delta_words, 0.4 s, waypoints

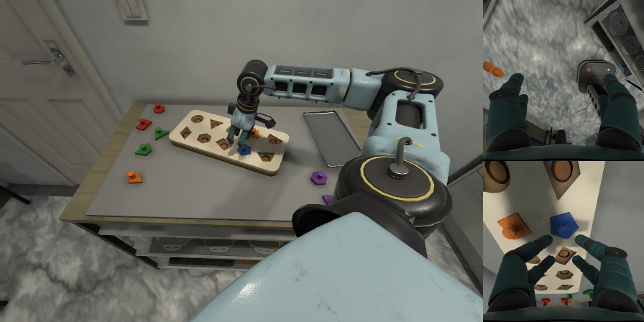R -6 454 460, -16 99 7, -39 0 -92, 32, tips 19 -23 131, 19 25 131, -19 22 131, -19 -22 131. L -532 299 -124, 0 100 0, 73 0 68, 112, tips 19 66 131, 19 -66 131, -19 -66 131, -19 66 131. Base. Head -43 51. Camera 546, 0 78 63, 100 0 0

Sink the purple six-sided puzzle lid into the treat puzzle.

R up 30 ccw 1 close 1t500500500i500499500m500500500r500499500 L right 0 tipaway 0 B500500500
